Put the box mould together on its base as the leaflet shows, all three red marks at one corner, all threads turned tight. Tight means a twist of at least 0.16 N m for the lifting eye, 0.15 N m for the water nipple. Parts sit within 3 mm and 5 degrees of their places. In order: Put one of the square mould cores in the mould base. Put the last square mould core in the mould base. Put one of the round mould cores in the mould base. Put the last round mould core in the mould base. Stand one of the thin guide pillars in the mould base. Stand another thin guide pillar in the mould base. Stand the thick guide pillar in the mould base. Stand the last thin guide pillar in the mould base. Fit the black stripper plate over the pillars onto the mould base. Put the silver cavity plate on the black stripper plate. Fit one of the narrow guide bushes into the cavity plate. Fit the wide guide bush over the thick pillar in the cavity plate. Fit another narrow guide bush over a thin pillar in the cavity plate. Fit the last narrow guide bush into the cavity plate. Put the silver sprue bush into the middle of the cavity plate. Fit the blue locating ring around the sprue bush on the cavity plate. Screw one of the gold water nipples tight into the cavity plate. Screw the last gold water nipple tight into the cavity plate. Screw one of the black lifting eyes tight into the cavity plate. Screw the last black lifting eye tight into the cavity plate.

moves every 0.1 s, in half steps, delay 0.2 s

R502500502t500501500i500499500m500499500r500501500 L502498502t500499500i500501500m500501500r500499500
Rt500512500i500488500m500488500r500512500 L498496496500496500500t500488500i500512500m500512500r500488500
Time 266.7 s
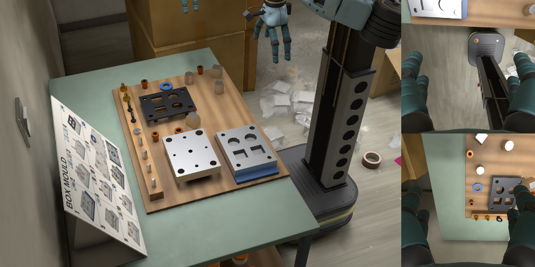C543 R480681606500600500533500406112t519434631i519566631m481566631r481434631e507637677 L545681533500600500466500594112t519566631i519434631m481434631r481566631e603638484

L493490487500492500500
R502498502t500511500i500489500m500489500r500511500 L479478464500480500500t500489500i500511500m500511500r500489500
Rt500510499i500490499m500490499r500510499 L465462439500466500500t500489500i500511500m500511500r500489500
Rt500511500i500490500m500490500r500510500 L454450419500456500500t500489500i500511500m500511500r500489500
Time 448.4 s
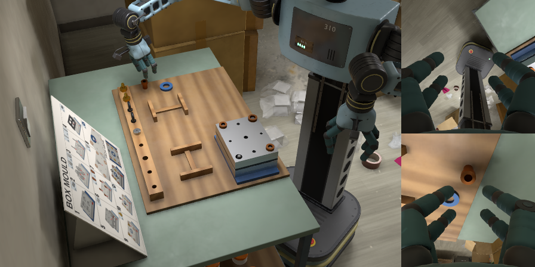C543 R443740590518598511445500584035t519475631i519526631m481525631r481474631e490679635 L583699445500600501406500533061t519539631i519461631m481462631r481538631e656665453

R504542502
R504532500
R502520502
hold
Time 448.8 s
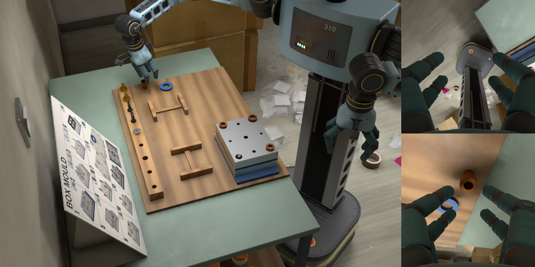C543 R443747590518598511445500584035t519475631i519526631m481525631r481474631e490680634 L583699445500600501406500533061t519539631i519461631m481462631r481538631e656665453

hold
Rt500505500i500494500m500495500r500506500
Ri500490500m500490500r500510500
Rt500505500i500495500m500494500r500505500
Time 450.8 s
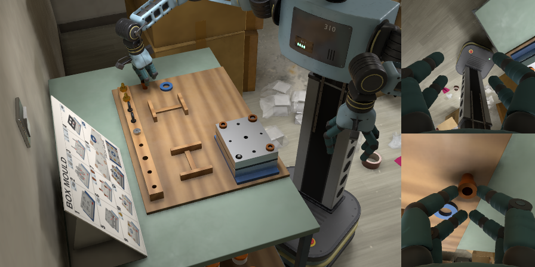C543 R443749590518598511445500584020t519481631i519518631m481510628r481491629e489680634 L583699445500600501406500533061t519539631i519461631m481462631r481538631e656665453

R519456481
R531448461
R549450436
R564458415t500505498i500492497m500499500r500501500
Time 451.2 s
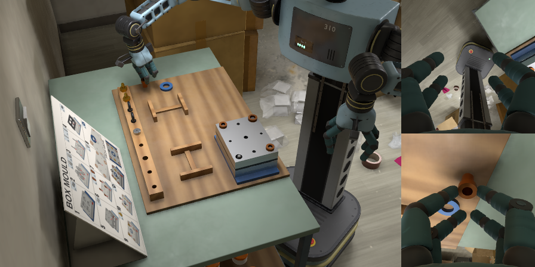C543 R444744588517598511445500584020t519481631i519518631m481511629r481490629e490679635 L583699445500600501406500533061t519539631i519461631m481462631r481538631e656665453

R576468396t500506498i500490497m500497499r500502499
R583474385t500507498i500488496m500496499r500504499e473506458
R589476381t500508497i500487495m500495498r500505498e470508446
R591476379t500509497i500486495m500495498r500505498e467506434
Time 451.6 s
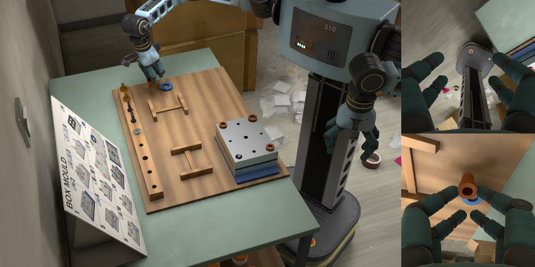C543 R454738575517598511445500584020t519482631i519518631m481509628r481491628e487680631 L583699445500600501406500533061t519539631i519461631m481462631r481538631e656665453

R593476378t500510497i500484494m500495498r500505498
R593476380
R593476378
R591478379
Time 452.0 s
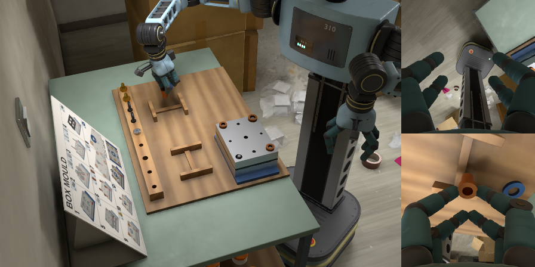C543 R468734555517598512445500584019t519482631i519517631m481507627r481494628e482681620 L583699445500600500406500533061t519539631i519461631m481462631r481538631e656665453

R591478379
R591476379
R591476379
R591476381
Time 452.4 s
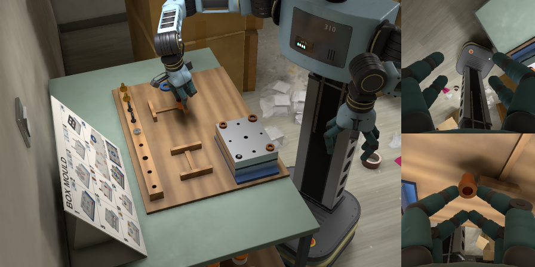C543 R483731535517598512445500584019t519482631i519517631m481507627r481494628e478683602 L583699445500600500406500533061t519539631i519461631m481462631r481538631e656665453

R591478381e512496373
R591478381e522492372
R591478381e532484371
R589476381e544484370
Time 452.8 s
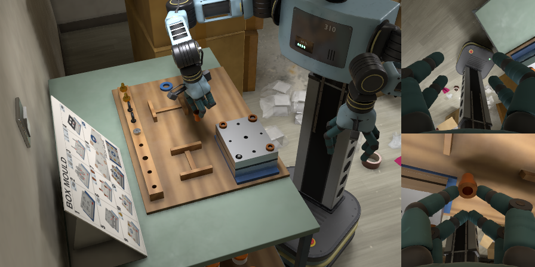C543 R497727515517598512445500584019t519482631i519517631m481507627r481494628e480683582 L583699445500600500406500533061t519539631i519461631m481462631r481538631e656665453

R589478381
R587480383
R578494396
R565504413
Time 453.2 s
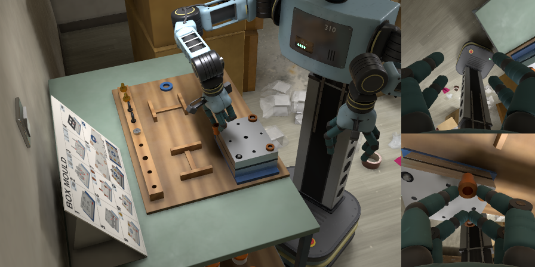C543 R512724495518598512445500584019t519482631i519517631m481507627r481494628e488681561 L583699445500600500406500533061t519539631i519461631m481462631r481538631e656665453

R547516438
R531520459
R515516481
hold
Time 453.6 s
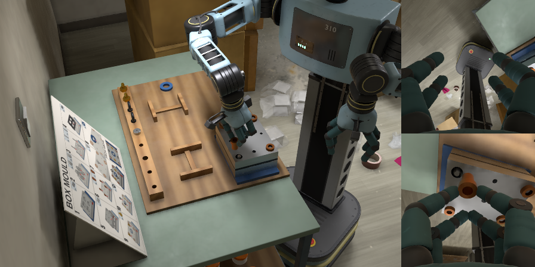C543 R522724481518598512445499584019t519482631i519517631m481507627r481494628e497680549 L583700444500600501406500533061t519539631i519461631m481462631r481538631e656665453

Rt500508497i500487495m500498499r500502499
R500500502t500505499i500491497m500502501r500498501
Rt500504499i500493498m500504501r500496501
hold
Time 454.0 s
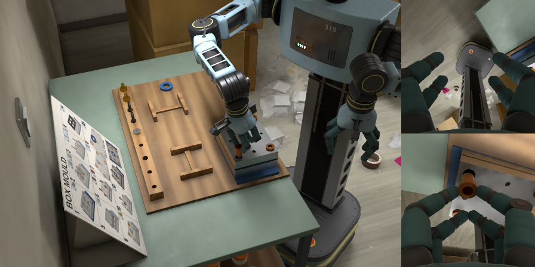C543 R523726479518598511445500584019t519482631i519517631m481507628r481494628e498680548 L583699445500600501406500533061t519539631i519461631m481462631r481538631e656665453

R500500504498500500500m500502501
R502504506496500502500
R503508508
R503512508
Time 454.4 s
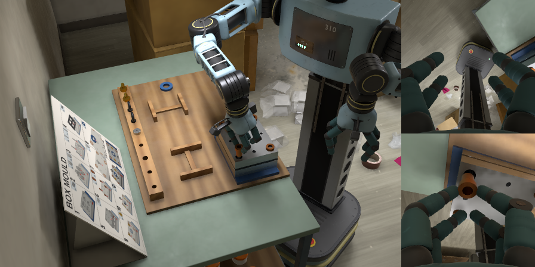C543 R523726479517598511445501584020t519482631i519518631m481510629r481490629e497681548 L583699445500600501406500533061t519539631i519461631m481462631r481538631e656665453

R500514506
R500514504500500502500
R498514502
R500514502
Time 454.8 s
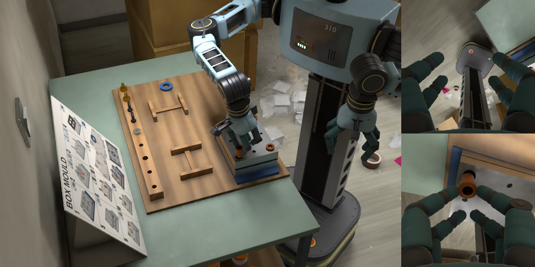C543 R524728480516598510445501584020t519482631i519518631m481510629r481490629e497682549 L583699445500600501406500533061t519539631i519461631m481462631r481538631e656665453

R500514504
R500516504i500491497m500499500r500501500
R498516504t500506498i500490496m500498499r500503499
R498516502t500504499i500491497m500499500r500501500
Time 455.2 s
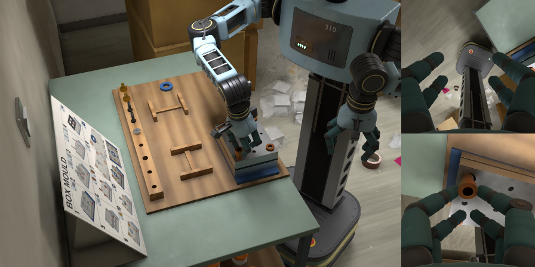C543 R524730480516598510445500584019t519482631i519518631m481510629r481490629e497683549 L583699445500600501406500533061t519539631i519461631m481462631r481538631e656665453

R498516502i500493498m500501500
R500512502t500501500m500501500
R500508504t500498500i500503501m500504501r500496501
Rt500493501i500510502m500510502r500489502
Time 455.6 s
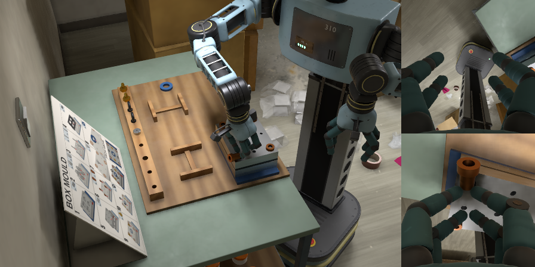C543 R524733480516598510445500584007t519486630i519510628m481509629r481491628e497684549 L583700445500600501406500533061t519539631i519461631m481462631r481538631e656665453

Rt500490501i500514502m500513502r500486502
Rt500492501m500512502r500488502
Rm500507501
hold
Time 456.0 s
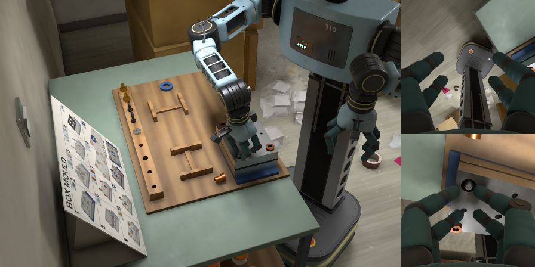C543 R524734480516598510445500584024t519479630i519519630m481519631r481481630e497684549 L583699445500600501406500533061t519539631i519461631m481462631r481538631e656665453

hold
Rm500501500
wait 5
R498500506
hold
hold
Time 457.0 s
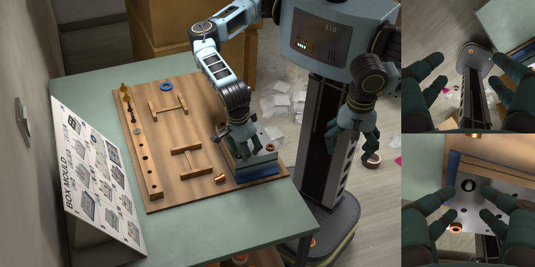C543 R524734480516598510445500584031t519476631i519524631m481524631r481476631e497684549 L583699445500600501406500533061t519539631i519461631m481462631r481538631e656665453

hold
R500496502i500501501
R500486502
R500472502
R500446504
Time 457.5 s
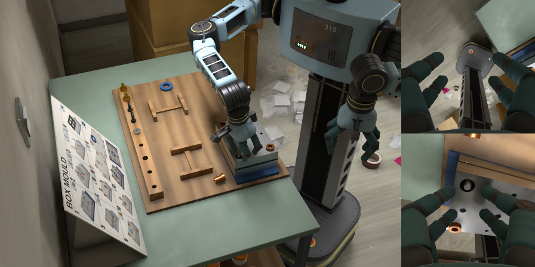C543 R523734480516598510445500584031t519476631i519524631m481524631r481476631e497684549 L583699445500600501406500533061t519539631i519461631m481462631r481538631e656665453

R500430504
R500440504
hold
hold
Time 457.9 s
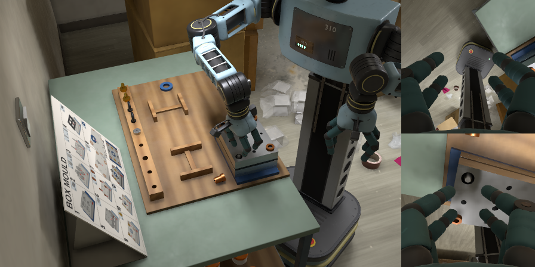C543 R523726480516598510445501584032t519476631i519525631m481524631r481476631e497680549 L583699445500600501406500533061t519539631i519461631m481462631r481538631e656665453

hold
R500498504
hold
B500502497
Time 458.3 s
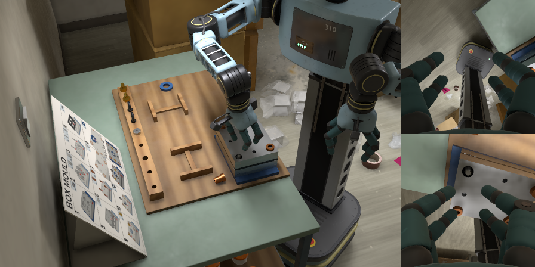C543 R523723480516598510445500584032t519476631i519525631m481524631r481476631e497679549 L583699445500600501406500533061t519539631i519461631m481462631r481538631e656665453

B499510489
B498521476
B497531464
B497540453
B497549445
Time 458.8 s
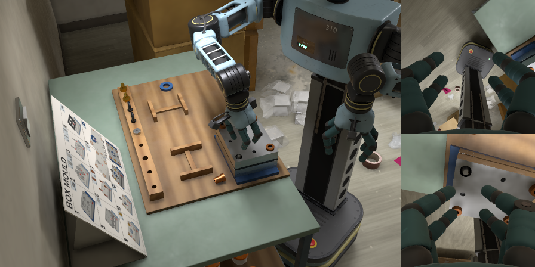C543 R523723481516598509449501586032t519476631i519525631m481524631r481476631e502679551 L581699443500600500407500537061t519539631i519461631m481462631r481538631e655665445

B497555438
B497558433
B497559431
B497559432
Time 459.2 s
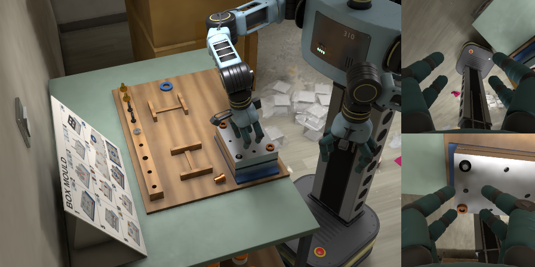C543 R526723481517598506464500593032t519476631i519525631m481524631r481476631e517679554 L577699434500600501415500552061t519539631i519461631m481462631r481538631e649665423

B497556436
B497551441
B497543449
B497535459
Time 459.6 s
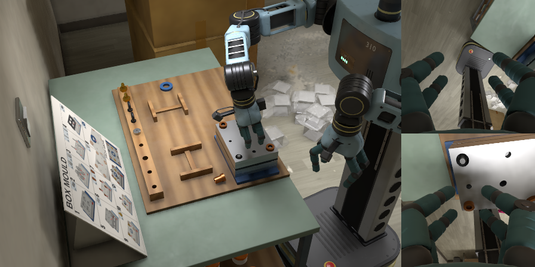C543 R529723481518598503483500599032t519476631i519525631m481524631r481476631e533679555 L570700425500600501427500568061t519539631i519461631m481462631r481538631e638665401

B498525471
B499514484
hold
hold
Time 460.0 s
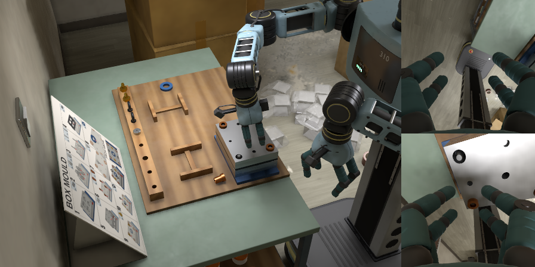C543 R530723481518598501494500600032t519476631i519525631m481524631r481476631e541679555 L565700421500600501434500575061t519539631i519461631m481462631r481538631e631665392

hold
hold
hold
hold
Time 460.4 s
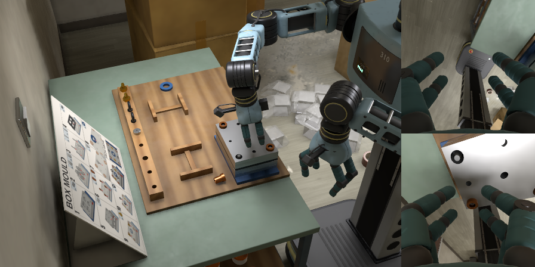C543 R530723482519598500495501600032t519476631i519525631m481524631r481476631e541679554 L564699422500600500435500576061t519539631i519461631m481462631r481538631e632665392

hold
hold
R494504494500536502500t500497500i500502500m500503500r500497500
R485508485500572502500
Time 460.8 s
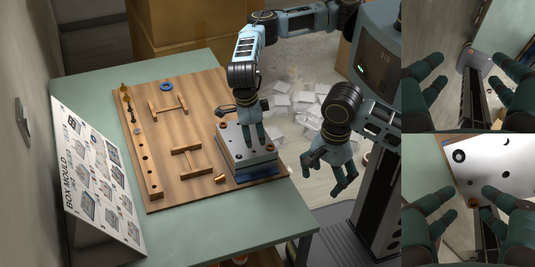C543 R530723481518598501494500600032t519476631i519525631m481524631r481476631e541679554 L564700421500600501435500576061t519539631i519461631m481462631r481538631e632665392

R478512478500602502500m500502500
R472512476500612502500
R468512476500616504500
R466512477500616504500
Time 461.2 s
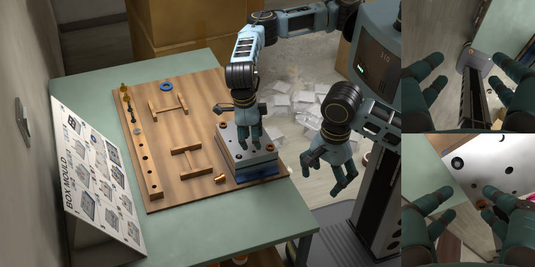C543 R528724478517598494532500595036t519474631i519526632m481526631r481474631e541680555 L564699421500600501435500576061t519539631i519461631m481462631r481538631e632665392

R466512479502618502500
R464512481502618502500
R463512483502618502500
R461512485502616502500
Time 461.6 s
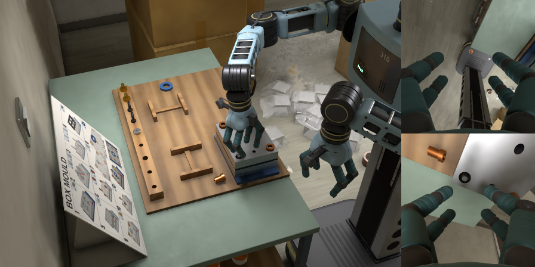C543 R522727474509599487583500556037t519473631i519526632m481526631r481473631e541680554 L564699421500600501435500576061t519539631i519461631m481462631r481538631e632665392

R461512489502616502500
R461512491502616502500
R459512493502618500500
R461512495502616500500
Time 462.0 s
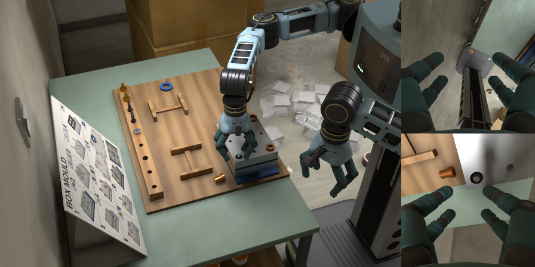C543 R515729471499599486600500493037t519473631i519526632m481526631r481473631e542680550 L564699421500600501435500576061t519539631i519461631m481462631r481538631e632665392

R464514499502614500500
R466518501502608500500
R472526502502594500500
R478536504500578500500
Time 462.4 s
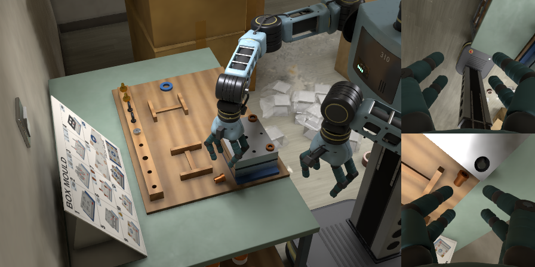C543 R508731470492599491576500435037t519473631i519526632m481526631r481473631e544680545 L564699421500600501435500576061t519539631i519461631m481462631r481538631e632665392

R486540505500554500500
R494536504500532500500
R498524504500516500500
R500512504
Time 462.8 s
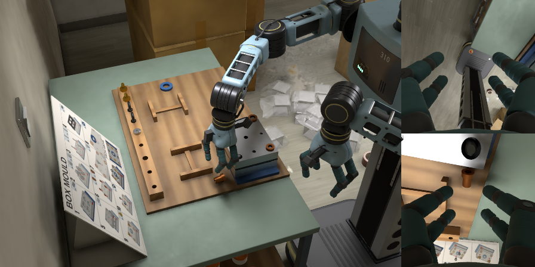C543 R504737470490599496542500409037t519473631i519526632m481526631r481473631e546682541 L564699421500600501435500576061t519539631i519461631m481462631r481538631e632665392

hold
hold
hold
R502510504498500504500
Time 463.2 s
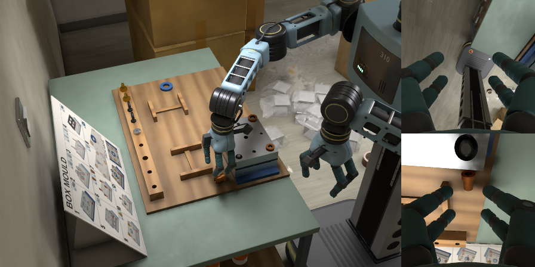C543 R504739471490599496538500407037t519473631i519526632m481526631r481473631e546683541 L564699421500600501435500576061t519539631i519461631m481462631r481538631e632665392

R502522504497500508500
R504532504495500512500
R504536504495500512500
R504536504495500512500
